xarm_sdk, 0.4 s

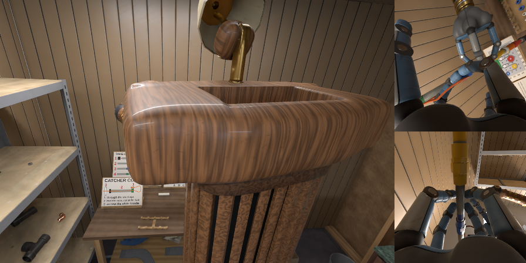R 627 -238 628, 46 89 0, -63 33 71, 30, tips 0 -25 178, 25 0 179, 1 25 178, -24 -1 178. L 574 -243 743, 56 -61 -56, -73 -3 -68, 0, tips 0 8 163, 131 0 169, 0 -8 162, -131 0 169. Base. Camera -453 298 1127, 86 -33 -39, -33 -94 5
right.set_servo_cartesian([626.5, -238.4, 627.8, 90.0, 44.9, 152.4])
right.set_gripper_position(132)
right.move_thumb(0.0, -25.1, 178.2)
right.move_index(25.0, -0.2, 178.7)
right.move_middle(0.7, 24.8, 178.0)
right.move_ring(-24.0, -0.7, 177.8)
left.set_servo_cartesian([573.9, -243.3, 742.5, -129.4, -27.7, -116.9])
left.set_gripper_position(0)
left.move_thumb(0.0, 8.0, 162.6)
left.move_index(131.1, 0.0, 168.9)
left.move_middle(-0.1, -8.4, 162.4)
left.move_ring(-131.3, 0.0, 168.8)
base.move(0.0, 0.0, 0.0)

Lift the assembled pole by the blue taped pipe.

right.set_servo_cartesian([626.3, -238.8, 628.7, 89.9, 44.9, 152.1])
right.set_gripper_position(65)
right.move_thumb(1.0, -15.9, 174.2)
right.move_index(12.7, -6.2, 172.7)
right.move_middle(-6.5, 15.0, 173.1)
right.move_ring(-14.2, 5.8, 173.1)
left.set_servo_cartesian([573.3, -244.0, 742.7, -129.1, -27.8, -116.5])
left.move_thumb(0.0, 6.8, 161.6)
left.move_index(131.2, 0.0, 168.8)
left.move_middle(-0.1, -6.3, 161.1)
left.move_ring(-131.2, 0.0, 168.8)
base.move(-0.1, -0.1, 0.0)
